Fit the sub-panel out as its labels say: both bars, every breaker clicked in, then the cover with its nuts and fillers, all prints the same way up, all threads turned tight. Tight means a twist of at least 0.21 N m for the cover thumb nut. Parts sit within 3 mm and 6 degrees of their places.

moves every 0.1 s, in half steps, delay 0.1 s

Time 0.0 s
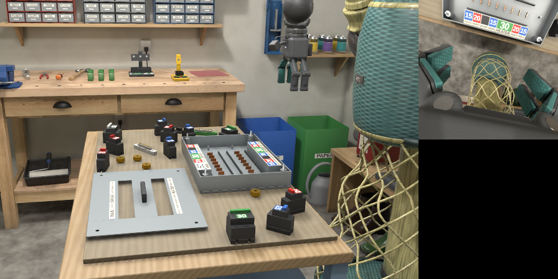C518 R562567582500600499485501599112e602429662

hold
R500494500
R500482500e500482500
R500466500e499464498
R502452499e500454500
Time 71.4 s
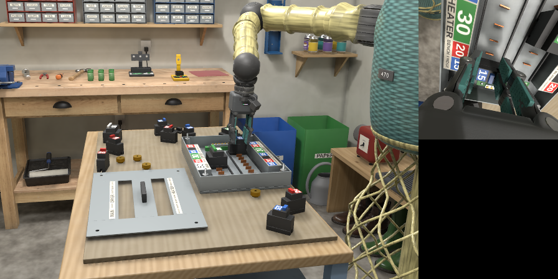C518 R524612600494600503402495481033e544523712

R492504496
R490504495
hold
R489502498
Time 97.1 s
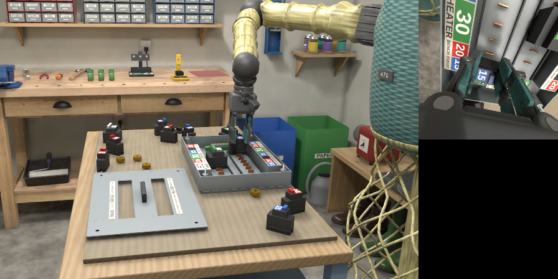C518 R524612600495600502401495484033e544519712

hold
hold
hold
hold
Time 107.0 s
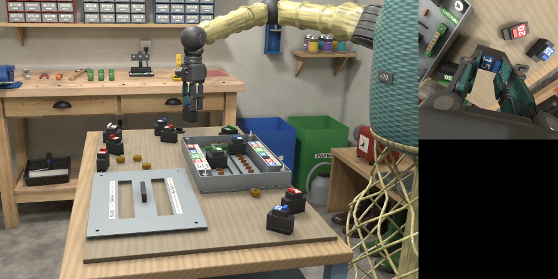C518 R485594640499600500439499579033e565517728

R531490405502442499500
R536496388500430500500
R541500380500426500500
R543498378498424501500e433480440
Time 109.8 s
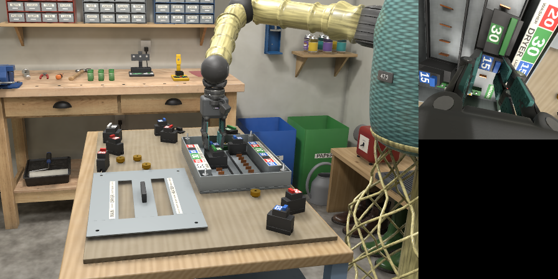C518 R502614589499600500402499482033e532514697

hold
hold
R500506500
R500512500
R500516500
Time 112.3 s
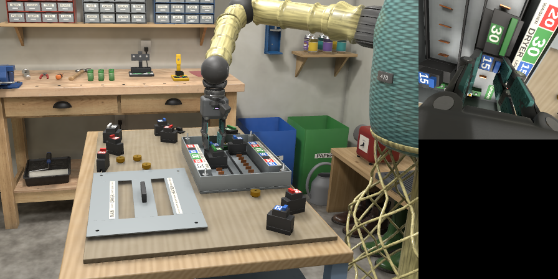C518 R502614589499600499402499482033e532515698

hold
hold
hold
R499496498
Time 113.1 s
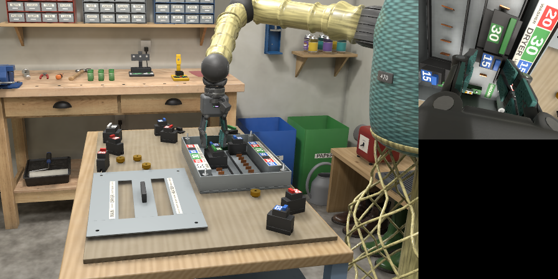C518 R502612589499600499402499482048e532514698

R472462503502508499500
R450476509500514500500e499498498
R424490513500522500500e497502497
R404498516500528500500e488502485
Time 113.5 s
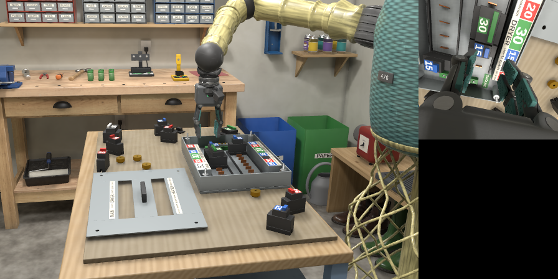C518 R496604590499600500401499487048e533511698

R389500517500532500500e481504475
R382498519501534502500e477502470
R380502520501534502500e476502466
R378500521501534502500e474502462
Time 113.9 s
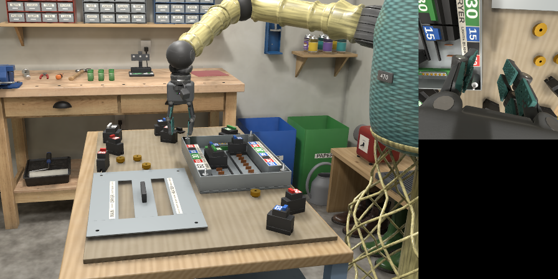C518 R473603594500600500400500510048e530511694

R380500520501534502500e470506455
R378500521501534502500e469506452
R380500520501534502500e467510446
R384498519501534502500e468510443
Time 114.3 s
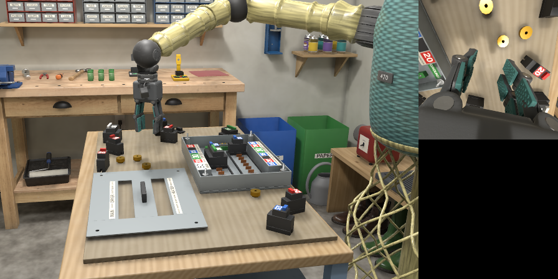C518 R447604599500600500406500535048e523512685

R396500517501530502500e470512445
R408500515501524504500e474510448
R434508510501518504500e479512458
R458514506501512502500e485512469
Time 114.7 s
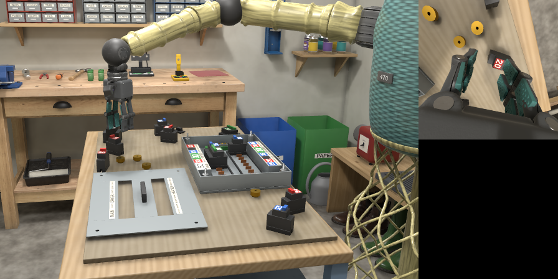C518 R427604602501600500415501553048e517515672

R480516503501506502500e493514486
R492514501
R500510500501502502500
hold
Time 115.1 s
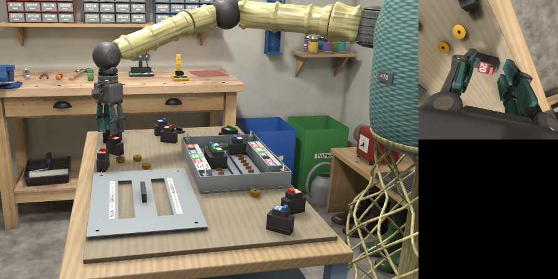C518 R418607604500600500419500559048e515518668

hold
hold
R500504500500496500500
R499512498500494500500
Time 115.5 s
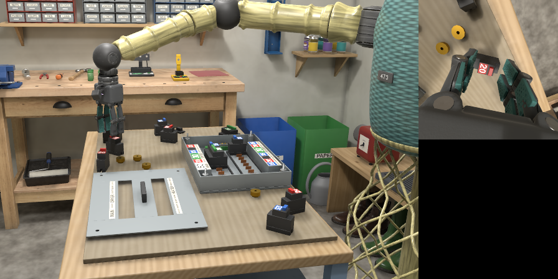C518 R418607604500600500420500560048e515518668

R501528497500494500500
R503538497500494500500
R502532499
R502518499
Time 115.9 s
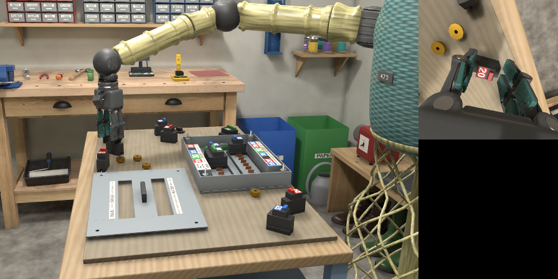C518 R418613604500600500417500556048e514520667

R502506499
hold
R501498497500500500478
hold
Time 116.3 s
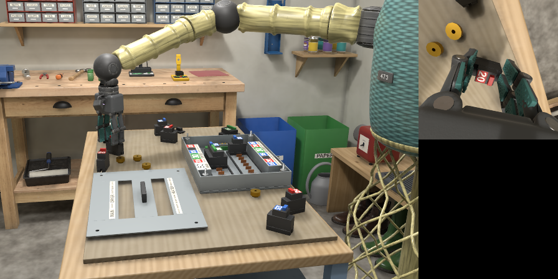C518 R418615604500600500417500556048e514521667

hold
hold
hold
hold
hold
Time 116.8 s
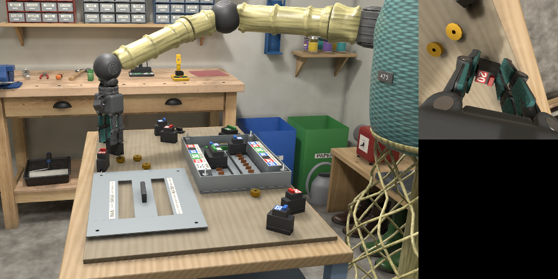C518 R418615604500600500417500556034e514521667

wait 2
R500494500
R500486500500500500490
R502470499
R501454497e505486509
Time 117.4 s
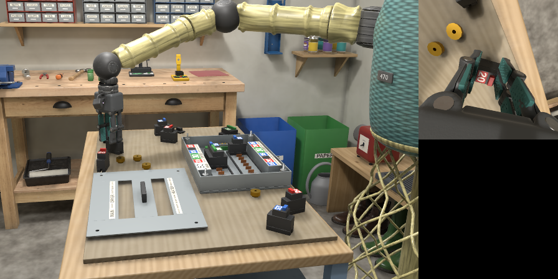C518 R418614604500600500417500556033e514520667

R501446497
R502448499
R500460500
R500480500
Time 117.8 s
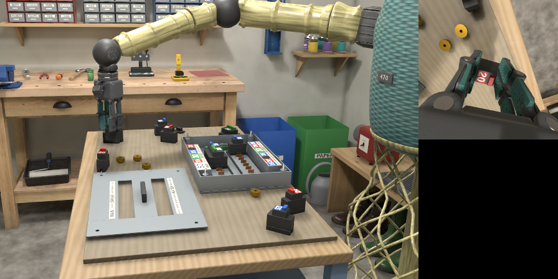C518 R418604604500600500417500556033e515516669

R499492498
hold
hold
hold
R502490499
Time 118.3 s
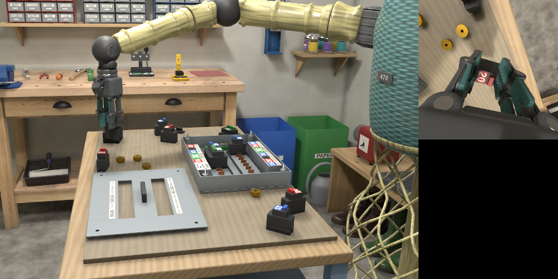C518 R418602604500600500417500556033e515515669

R504480499
R509462495502498499500
R522452490502496499500e509478514
R543460479500490500500e513482525
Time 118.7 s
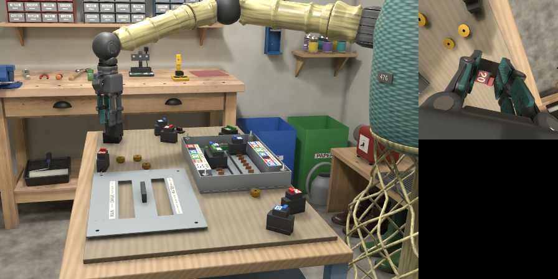C518 R419599604500600500417500556033e516513669

R566474469500484500500e517482532
R589488457500478500500e518484534
R605494449499474498500e518490534
R616498443499470498500e517490530
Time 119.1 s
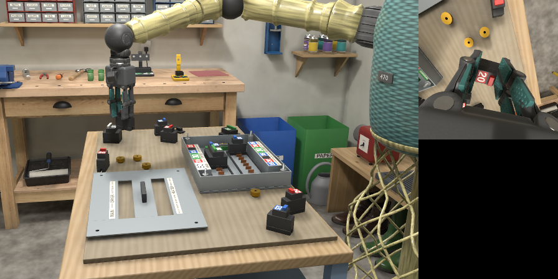C518 R432592597499600500411499546033e519509676

R618500443499470498500e515490525
R621498440499470498500e513488519
R620500442499470498500e508492512
R618500443501470497500e504494505
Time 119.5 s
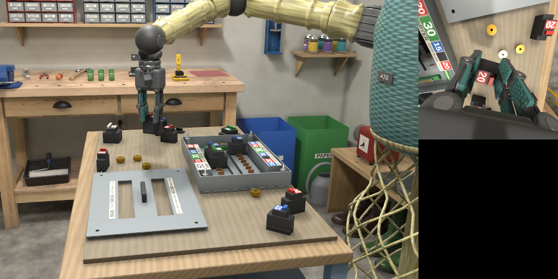C518 R457592585499600500403499525033e523506682

R620498442501470497500e499494496
R620498442499470498500e497492491
R618498443499470498500e493492486
R612500445499472498500e490490476
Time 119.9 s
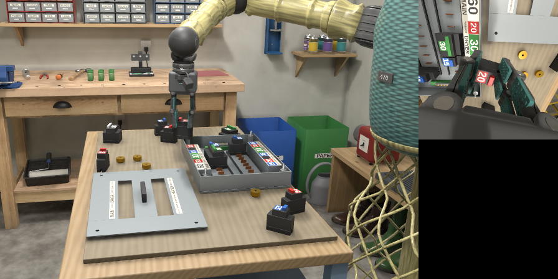C518 R482592573499600500400499503033e523504682

R601500450499476498500e489490474
R579506460499480498500e488500479
R556514472499486498500
R533536485499492498500
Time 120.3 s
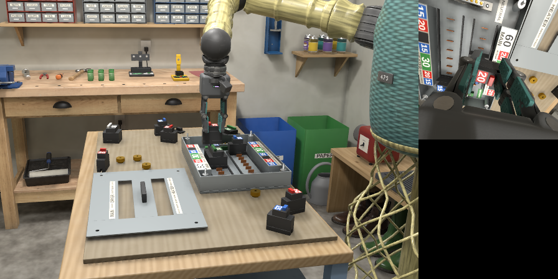C518 R501592564498600500401499487033e521503677

R514556491499496498500
R505566496e488532485
R502564499e490536491
R500544500e494526494
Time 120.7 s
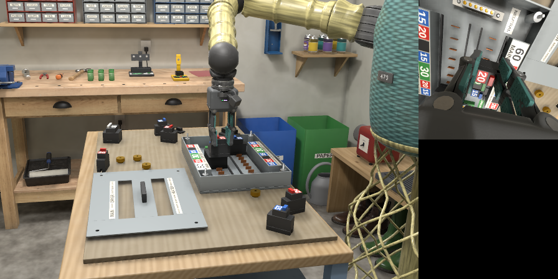C518 R507601561500600500402500481033e518507674

R500522500
hold
R502500499
hold
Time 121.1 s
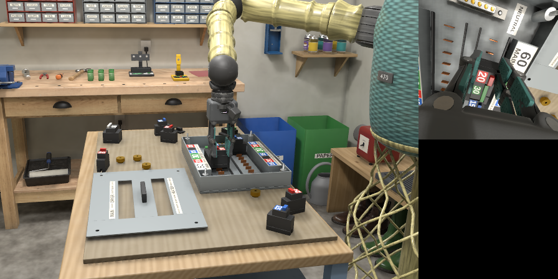C518 R507610561500600500402500481033e517511673

hold
R501500502
R501502502
R501506502
R502510499
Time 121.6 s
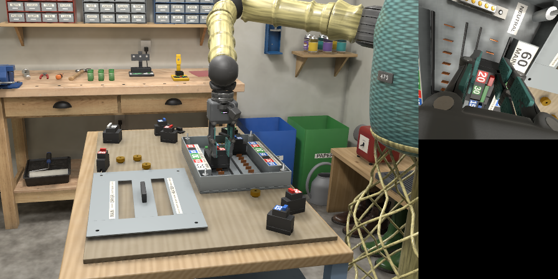C518 R507610561500600500402500481033e518511673

R502512499
R500512500
R500510500
R501506497
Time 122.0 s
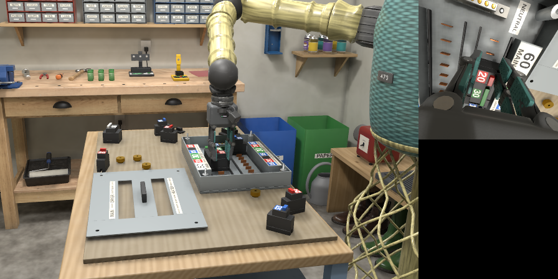C518 R507612561500600500402500481033e517512673

R501502497
hold
hold
R502506499
R502510499
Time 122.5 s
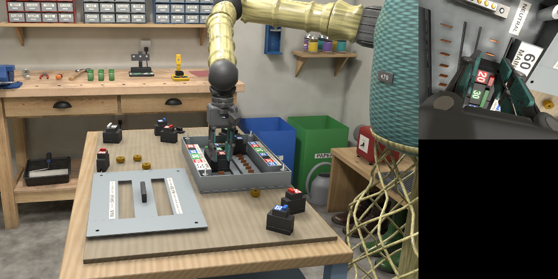C518 R507613561499600500402500481033e517512672

R502516499
R500520500
R500524500
R502526499e498520501
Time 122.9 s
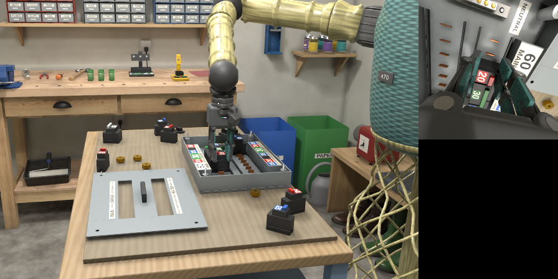C518 R507613561499600500402499481033e517512672

R502528499
R502526499
R502512499
R502500499
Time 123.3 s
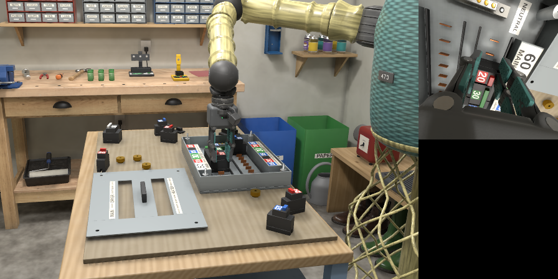C518 R507613561499600501402499481033e517512672

R502496499
R502494499
hold
hold
R502498499500500500500
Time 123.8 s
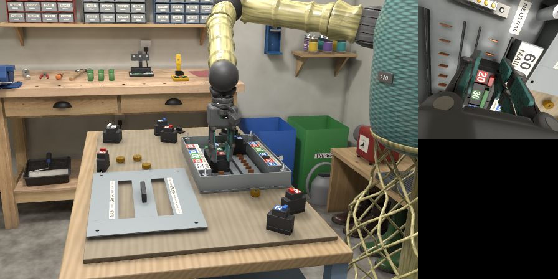C518 R507613561499600501402499481033e517512672

hold
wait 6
R502500499500500500515
hold
hold
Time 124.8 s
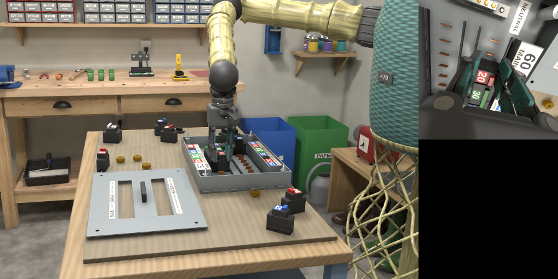C518 R507613561499600501402499481033e517512672

hold
R500496500
R500488500
R499478498
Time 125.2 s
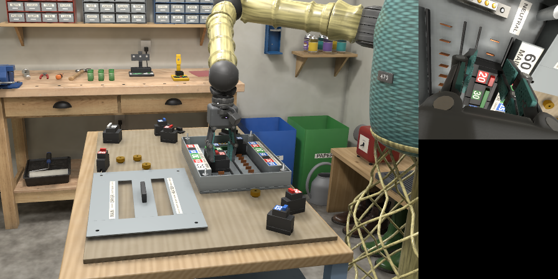C518 R507613561499600501402499481048e517512672

R494462500499504498500
R484454501499510498500e508482510
R461464503500522500500e505490509
R437480507500534500500e502496499
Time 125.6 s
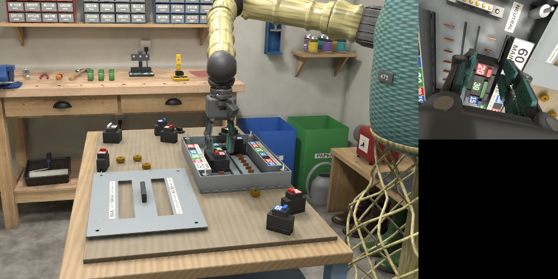C518 R506606561500600500401500485048e518508674

R410492508500550500500e498498494
R391498510500560500500e494504489
R379500512501568502500e490508484
R374500514501572502500e487510475
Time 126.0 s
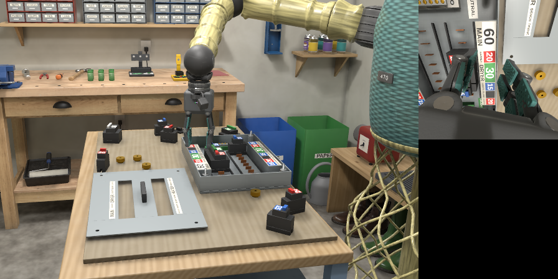C518 R488603563500600500402500519048e518508673

R374502514501570502500e485508467
R371500512501572502500e482510460
R371500512501572502500e483506457
R371500512501572502500e481508450
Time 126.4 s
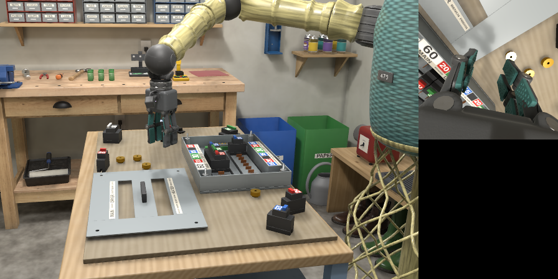C518 R464603566501600500421500561048e515510667

R371500512501572502500e479516444
R375500511501570502500e479516438
R383502510501564504500e479516433
R398500510501556504500e483518438
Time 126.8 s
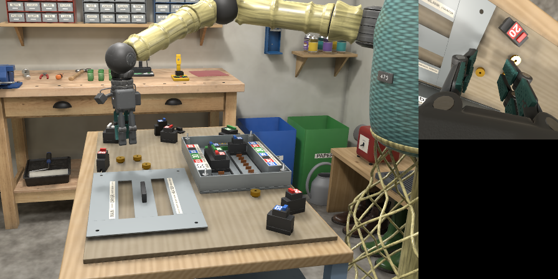C518 R433603569502600500469501595048e510513654

R424506507501544502500e486520446
R451512504501530502500e491520463
R475516500501514504500
R491516499501504504500
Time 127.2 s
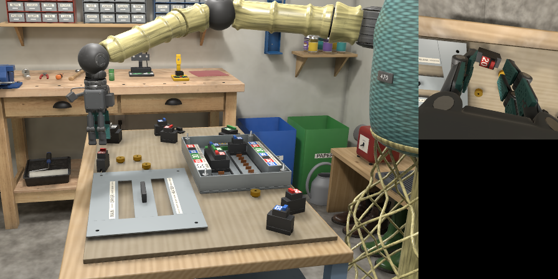C518 R416605571502600499503501600048e507517643

R499510498
hold
R502500499
hold
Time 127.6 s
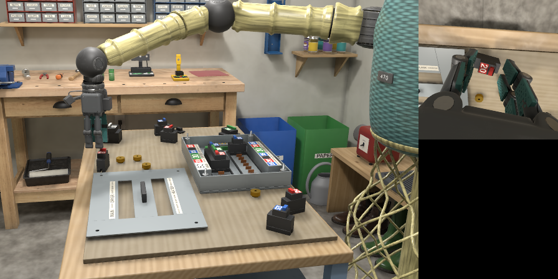C518 R415607571500600500504500600048e507519641

R500502500
R500506500
R502514499
R503528501
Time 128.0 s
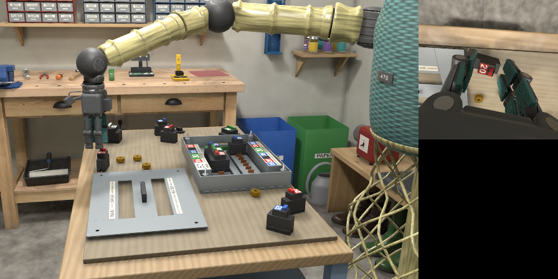C518 R415608571500600500504500600048e507519641

R503538501
R500532500
R499518498
hold
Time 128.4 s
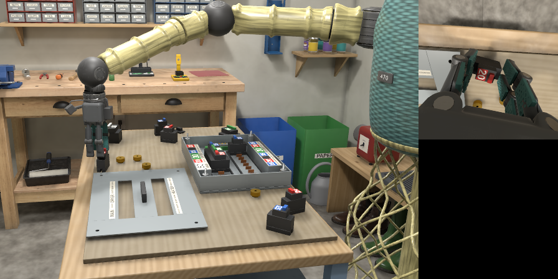C518 R415614572500600500504500600048e507522640

hold
R502498499500498500478
hold
R502500499500500500500
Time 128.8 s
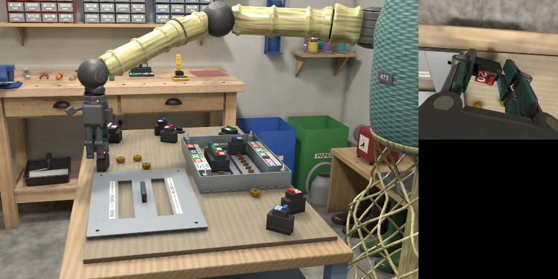C518 R415615572500600500504500600048e506522640

hold
hold
R500494500
R500486500
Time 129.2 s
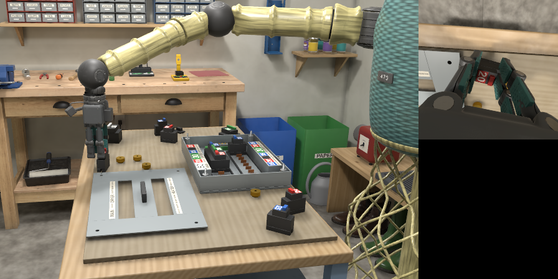C518 R415615572500600500504500600033e506522640

R499468498500500500490e503492508
R501452497
R502444499
R500446500
